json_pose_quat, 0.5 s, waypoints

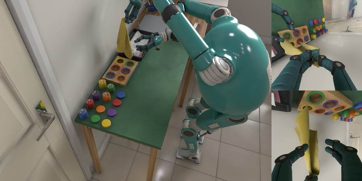R 517 -18 171, 85 50 -18, -51 86 0, 44, tips 0 -31 145, 12 30 147, -12 30 146. L 577 -8 326, 24 66 -71, 25 66 71, 0, tips 0 -1 141, 12 -2 145, -12 -2 146. Base. Camera 181 1010 1009, 21 -62 -76, -94 -33 1
{"right": {"position": [0.517, -0.018, 0.171], "rotation": [0.616, -0.202, 0.742, 0.169], "gripper": 0.044, "thumb": [0.000, -0.031, 0.145], "index": [0.012, 0.030, 0.147], "middle": [-0.012, 0.030, 0.146]}, "left": {"position": [0.577, -0.008, 0.326], "rotation": [0.063, 0.165, 0.910, 0.376], "gripper": 0.000, "thumb": [0.000, -0.001, 0.141], "index": [0.012, -0.002, 0.145], "middle": [-0.012, -0.002, 0.146]}, "base": [0.000, 0.000, 0.000]}

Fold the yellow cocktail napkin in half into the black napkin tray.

{"right": {"position": [0.516, -0.018, 0.172], "index": [0.012, 0.031, 0.147]}, "left": {"position": [0.578, -0.007, 0.326], "thumb": [0.000, -0.023, 0.125], "index": [0.012, 0.019, 0.133], "middle": [-0.012, 0.019, 0.132]}}
